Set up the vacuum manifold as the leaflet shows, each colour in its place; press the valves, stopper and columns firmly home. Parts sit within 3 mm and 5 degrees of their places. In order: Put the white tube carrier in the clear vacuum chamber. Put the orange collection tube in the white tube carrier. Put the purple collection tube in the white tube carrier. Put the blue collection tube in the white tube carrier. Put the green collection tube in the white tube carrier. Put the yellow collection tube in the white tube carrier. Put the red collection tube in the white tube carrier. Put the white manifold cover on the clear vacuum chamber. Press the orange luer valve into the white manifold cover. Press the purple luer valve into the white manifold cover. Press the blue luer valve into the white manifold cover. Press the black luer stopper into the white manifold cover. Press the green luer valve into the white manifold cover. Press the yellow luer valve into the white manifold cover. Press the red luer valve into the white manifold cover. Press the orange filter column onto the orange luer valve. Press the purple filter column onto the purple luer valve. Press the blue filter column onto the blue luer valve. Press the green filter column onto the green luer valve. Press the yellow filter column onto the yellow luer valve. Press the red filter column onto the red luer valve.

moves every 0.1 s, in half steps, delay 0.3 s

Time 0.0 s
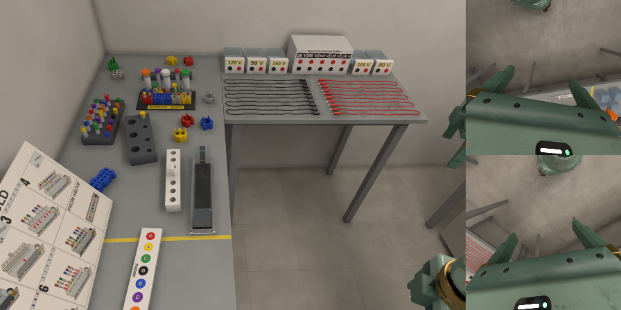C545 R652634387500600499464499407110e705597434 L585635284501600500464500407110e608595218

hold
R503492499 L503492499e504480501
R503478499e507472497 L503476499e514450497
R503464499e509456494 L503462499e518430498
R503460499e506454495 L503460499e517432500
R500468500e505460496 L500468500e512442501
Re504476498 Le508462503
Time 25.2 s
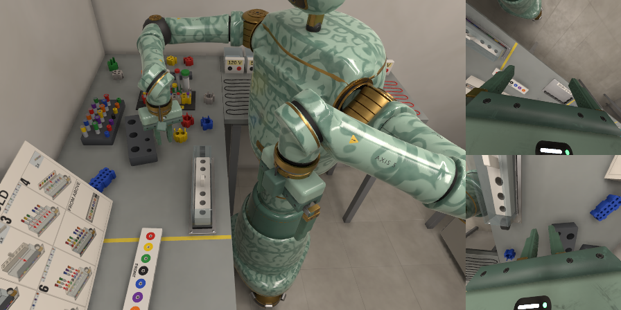C545 R455662419498600507412501452021e449606488 L531621328500600500550500413110e599584311

R412498563505468503500
R411500565507468505500
R411500565505468506500
R412498563504468505500
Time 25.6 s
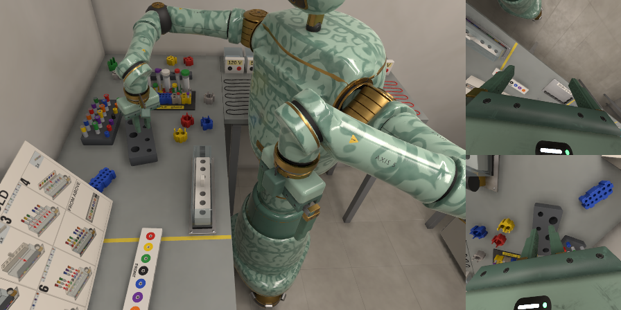C545 R436662433493599509426501433021e449602500 L531621328500600500550500413110e599584311

R412498563504470505500
R412498563504470505500e506502526
R412500563505468506500e506508523
R413500562505468506500e506504519
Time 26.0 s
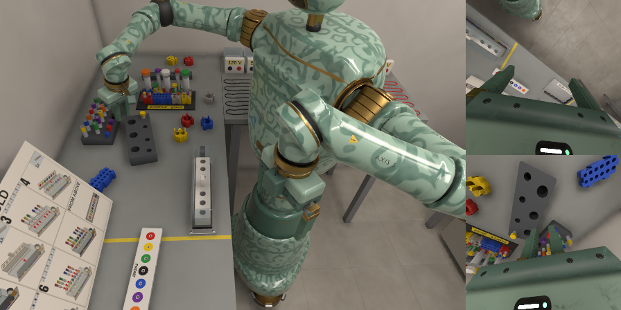C545 R416662446487599509443501418021e451600508 L531621328500600500550500413110e599584311

R413502562503468507500
R415506560503466507500
R425520555503468507500
R443542541502478504500
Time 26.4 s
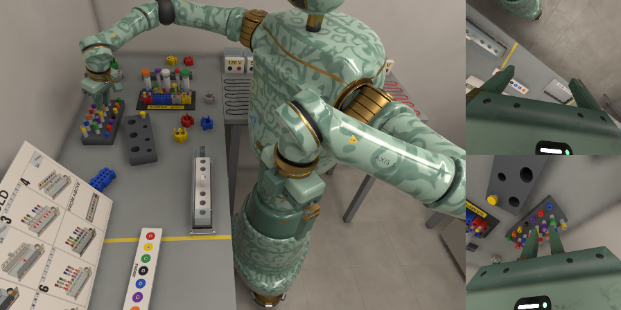C545 R397662459481598508464501407021e452601512 L531621328500600500550500413110e599583311

R462558527501490503500
R482554512501496503500
R497536501
R501518498
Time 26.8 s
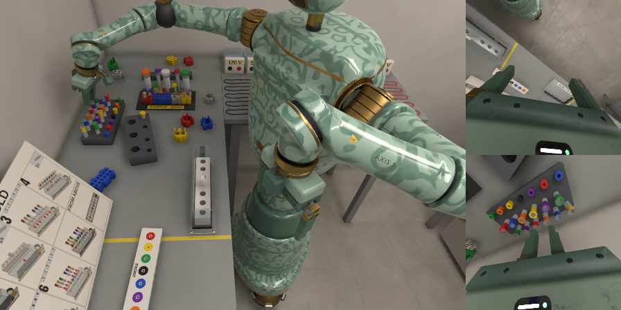C545 R383670468477597506479501402021e451605511 L531621328500600500550500413110e599584311

R501504498
hold
hold
hold
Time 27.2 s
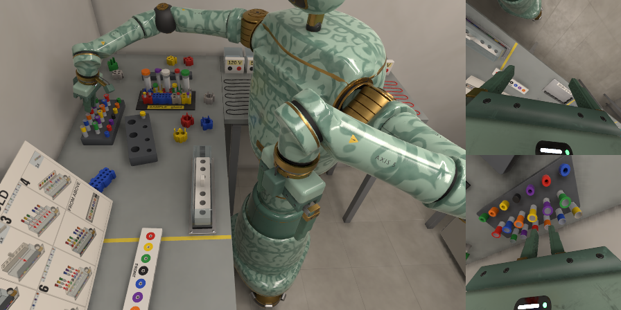C545 R383675469477597506480501402021e451608510 L531621328500600500550500413110e599584311

R490506498498500499500
R480516494497500501500
R482528495497500501500
R488532496
R494530498
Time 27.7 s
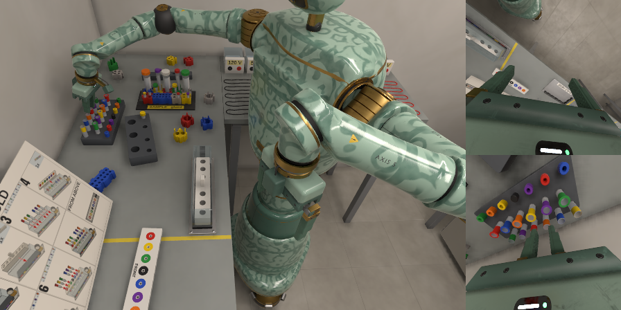C545 R381677468477597505480500402021e451609508 L531621328500600500550500413110e599584311

R498522499499500502500
R500512500
hold
hold
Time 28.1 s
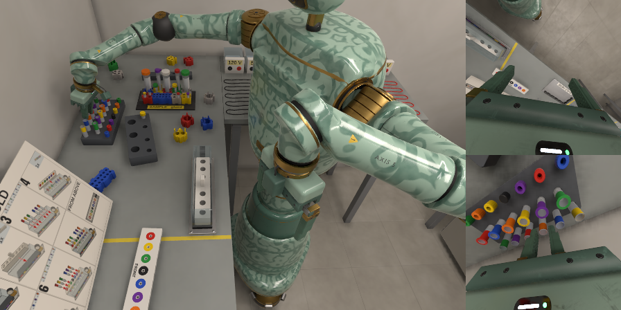C545 R379683467477597504480499402021e450613504 L531621328500600500550500413110e599584311

hold
R502498501500500500490
hold
hold
hold
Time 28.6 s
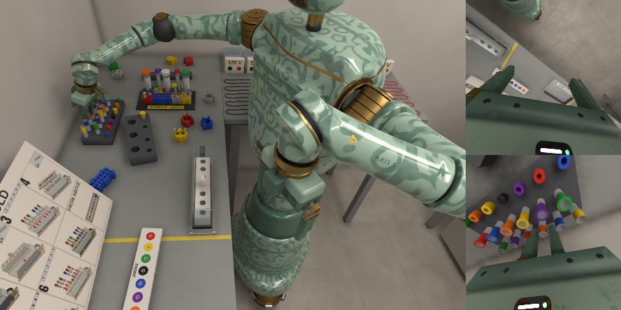C545 R379683467476597503480499402015e451613505 L531621328500600500550500413110e599584311

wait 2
R500490500
R500470500
R502446501
R502424501
R500412500
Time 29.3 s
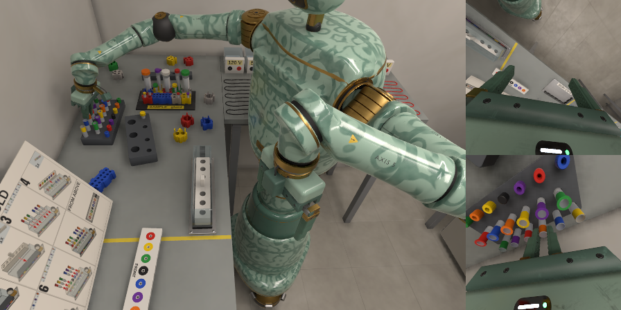C545 R379681467476597503480499402015e450612505 L531621328500600500550500413110e599584311

R500406500
R508406496500502500500
R522404489500504500500
R546422479501514498500
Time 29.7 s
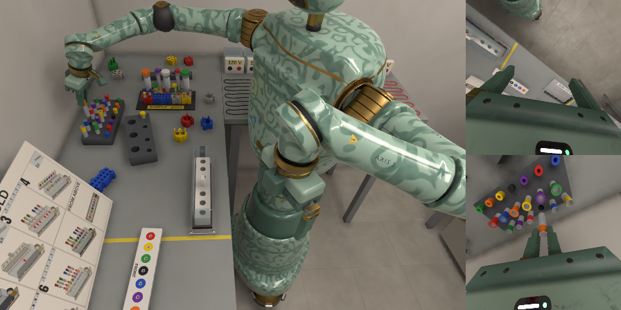C545 R379663467476597503480498402015e451603508 L531621328500600500550500413110e599584311

R570450468501526498500
R589478459500536500500
R601492453500538500500
R603500452499536497500
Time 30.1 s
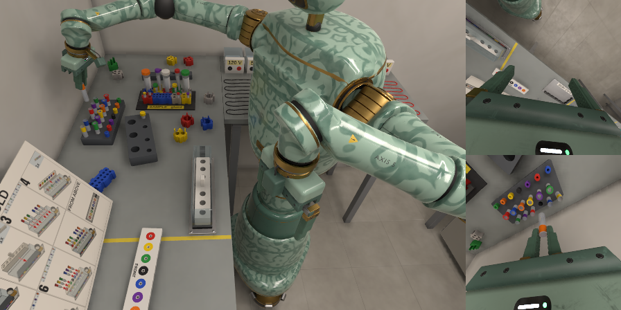C545 R388647463477597506471499404015e452594511 L531621328500600500550500413110e599583311

R606502452499538497500
R607502450498538499500
R606500449498536499500
R607500450499536497500
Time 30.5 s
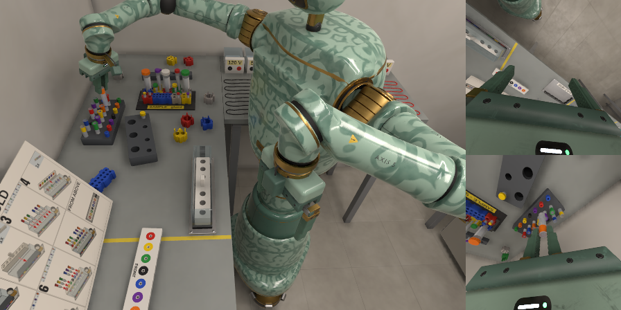C545 R410646454479597513446499416015e453592512 L531621328500600500550500413110e599584311

R607502450501538498500
R609502449500538500500
R609502449498536499500
R606502449499536497500e489518439
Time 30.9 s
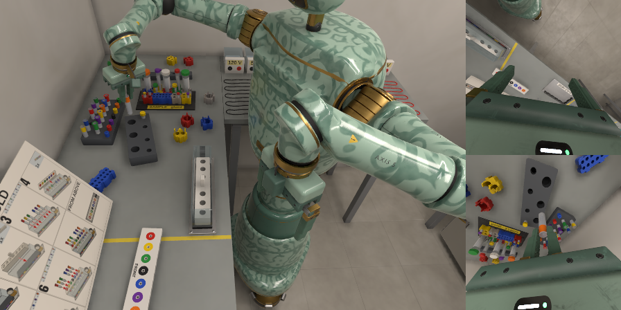C545 R432646444484597518425500434015e451591506 L531621328500600500550500413110e599583311

R607500450499538497500
R607502450498538499500
R609502449498538499500
R607502450499536497500
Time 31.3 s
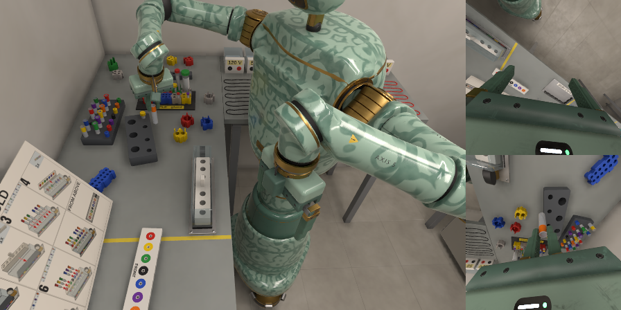C545 R455646434489597522410500456015e450593494 L531621328500600500550500413110e599584311

R605506451499536497500
R594526456499532497500
R574554466499524497500e511570442
R548576480498516499500e511578464
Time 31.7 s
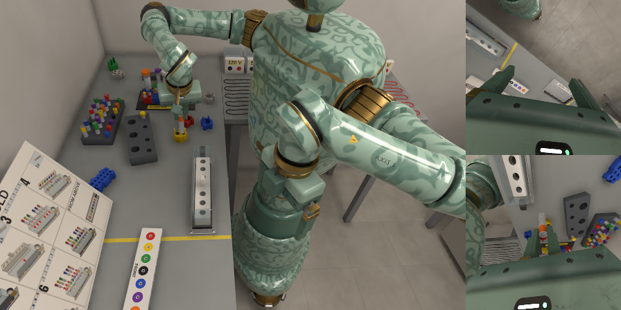C545 R477646424495597524402500482015e450598477 L531621328500600500550500413110e599584311

R523588492e508572488
R507578497
R502556501500500500500
R502532501
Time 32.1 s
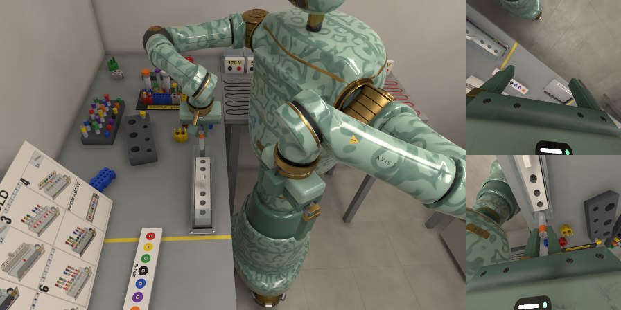C545 R488661419499597525400500494015e452613469 L531621328500600500550500413110e599584311

R500512500
hold
hold
hold
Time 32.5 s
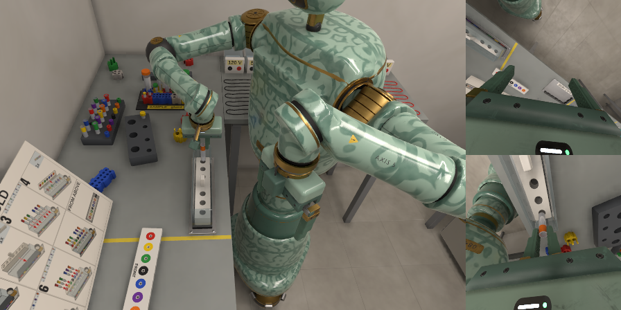C545 R488669419499597525400501494015e453618469 L531621328500600500550500413110e599584311

hold
R501506503
R499514502
R499520502
R502524501
R502528501
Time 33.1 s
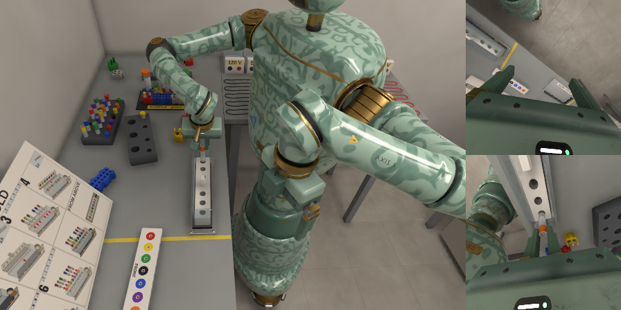C545 R488671419499597525400500494015e453619469 L531621328500600500550500413110e599584311

R500530500
R500528500
R502520501
R502510501
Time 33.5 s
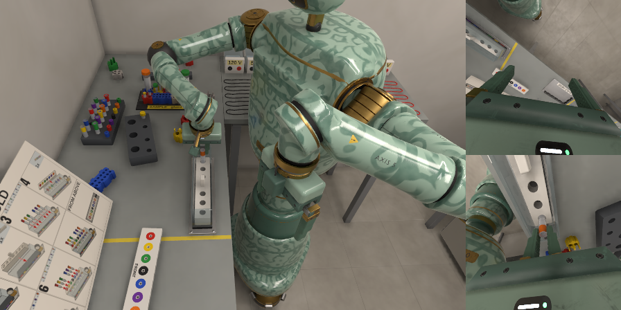C545 R488676419499597525400501494015e454622470 L531621328500600500550500413110e599584311

hold
hold
hold
R500500500
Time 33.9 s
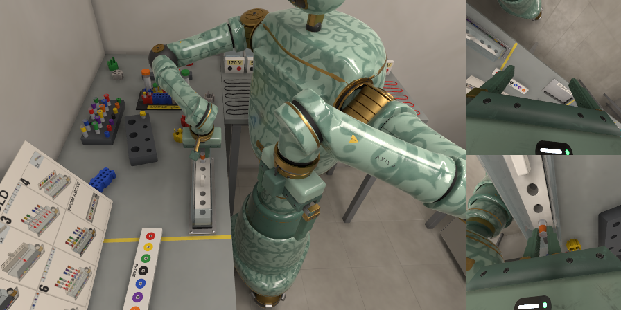C545 R488679419499597525400500494015e454624470 L531621328500600500550500413110e599584311

hold
hold
hold
R500500500500500500510
R500500500500500500507
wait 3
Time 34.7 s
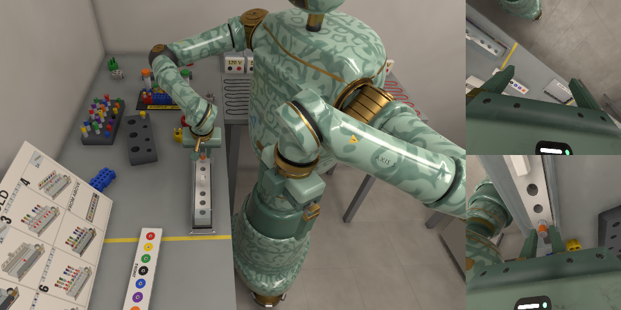C545 R488679419499597525400501494022e454624470 L531621328500600500550500413110e599584311

hold
R502492501
R502478501
R498458503
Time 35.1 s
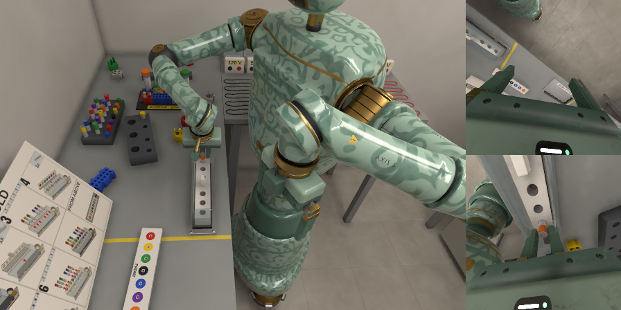C545 R488679419499597525400501494022e454624470 L531621328500600500550500413110e599584311

R492432504
R479422512500494500500
R455434530500484500500
R432458545500474500500
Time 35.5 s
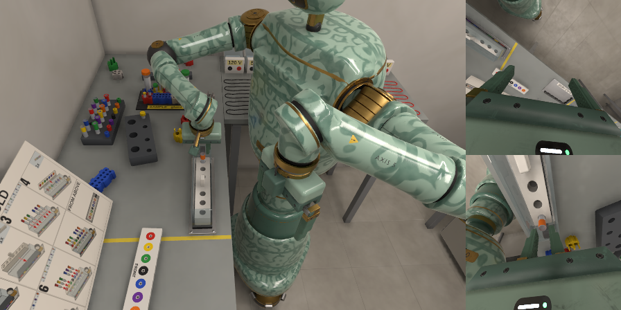C545 R487670420499597524400500494022e453618470 L531621328500600500550500413110e599584311

R416480554500470500500e487464579
R410494557500468500500
R407500560502468501500
R406498559502468501500
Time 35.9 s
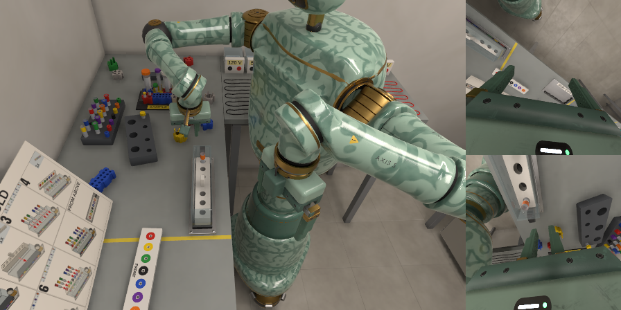C545 R474661428495597523402500478022e449607482 L531621328500600500550500413110e599584311

R409498558500468500500
R409500558500468500500
R409500558502468501500
R409500558502468501500
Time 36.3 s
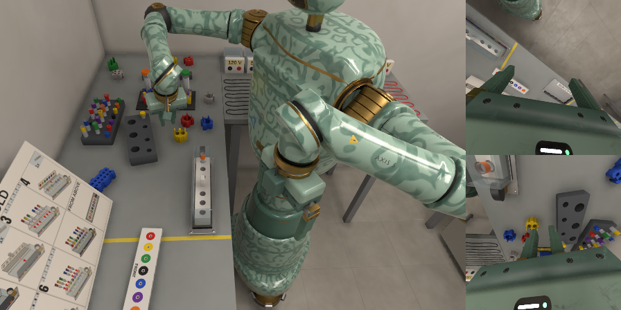C545 R454660440490597521410501456022e449601500 L531621328500600500550500413110e599584311

R410498557501468503500
R409498558499468502500
R410498557500468500500
R410500557502468501500
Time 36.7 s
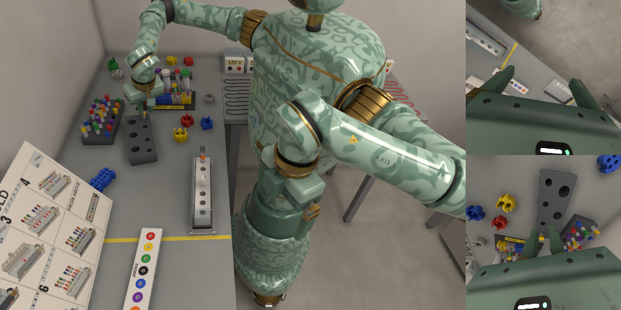C545 R434661452485597518423500436022e452599513 L531621328500600500550500413110e599584311

R408500556502468501500
R410500557500468500500
R409500558499468502500
R410500557501468503500
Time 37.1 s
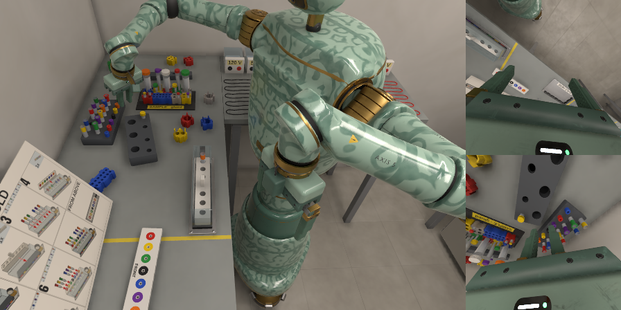C545 R414661463481597514440500420022e455598521 L531621328500600500550500413110e599584311

R410498557502468501500
R412504553502466501500
R417518550499466502500
R430536542499472502500
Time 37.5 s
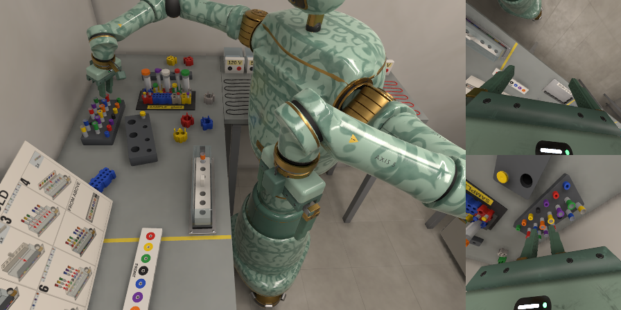C545 R394661475479597509461500408022e456599523 L531621328500600500550500413110e599584311

R455558527502484501500
R476568513502494501500
R491556503
R499534497
